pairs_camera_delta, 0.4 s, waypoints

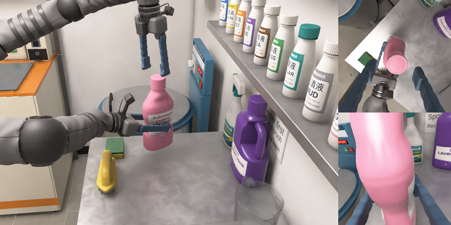R -33 35 1124, 78 2 62, 55 43 -71, 58. L -44 -142 1019, 8 87 49, 68 32 -66, 76. Camera 1593, 1 -86 -50

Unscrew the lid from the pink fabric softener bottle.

R: position x=-1 y=-2 z=-1 rotation rx=+0.0 ry=+0.0 rz=-0.1 grip=-10 | L: position x=+10 y=+5 z=+2 rotation rx=+0.5 ry=-2.5 rz=+4.3
